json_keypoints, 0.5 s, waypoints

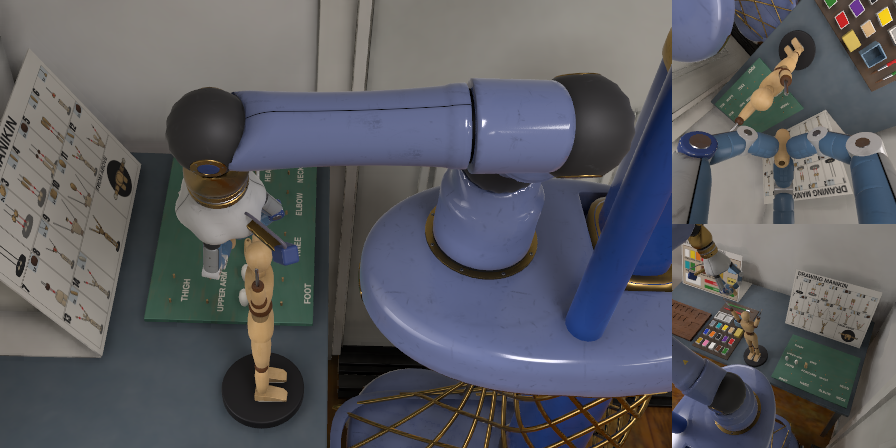R 398 175 417, 1 -33 -94, 95 30 -10, 9, tips 0 -14 131, 10 6 132, -10 6 132. Base. Camera 315 808 1160, -4 -66 -75, -100 1 5
{"arm": {"points": [396.7, 214.6, 530.2, 384.6, 170.3, 418.4, 411.7, 179.0, 415.7], "thumb": [0.0, -13.9, 131.4], "index": [10.0, 5.5, 131.6], "middle": [-10.2, 5.5, 131.9]}, "base": [0.0, 0.0, 0.000]}

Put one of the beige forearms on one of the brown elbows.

{"arm": {"points": [364.0, 260.2, 548.0, 356.0, 213.9, 437.2, 374.7, 220.7, 434.8], "thumb": [0.0, -7.4, 127.3], "index": [0.7, 0.3, 124.4], "middle": [-1.1, -0.3, 124.9]}}
